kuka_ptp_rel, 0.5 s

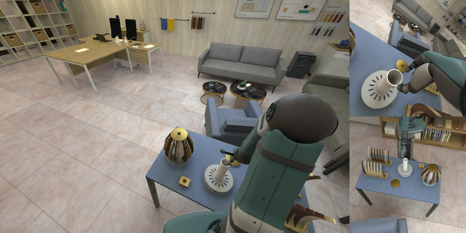R joints 30 22 140 -16 11, 425 -184 1104, 1 13 -99, 78 -62 -7, 26, tips 15 17 125, 15 74 126, 6 43 74. Torso joints 861. Base. Camera 24 168 1820, 75 -5 -66, -6 -100 0

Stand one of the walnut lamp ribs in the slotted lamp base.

PTP_REL {A1 10.89, A2 -2.44, A3 1.91, A4 9.46, A5 36.71}
GRIP(12.3)
SET_thumb({thumb_x 0.5, thumb_y 7.8, thumb_z -2.0})
SET_index({index_x 0.6, index_y -7.0, index_z -1.4})
SET_middle({middle_x -0.3, middle_y 1.0, middle_z -0.7})
